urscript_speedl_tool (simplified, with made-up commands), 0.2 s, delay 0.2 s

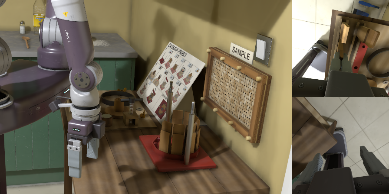R -119 481 866, 0 100 0, -26 0 -96, 94. L -305 493 1703, 0 100 0, 97 0 26, 7. Base. Camera 624, 2 33 94, 100 -7 0

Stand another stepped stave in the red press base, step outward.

right: speedl(in_tool([0.000, 0.000, 0.000, 0.00, 0.00, 0.00]), a=5)
right: rq_move(0)
left: speedl(in_tool([-0.102, 0.107, -0.054, 0.00, 0.02, 0.17]), a=5)
left: rq_move(255)
set_base([0.000, 0.000, 0.00])
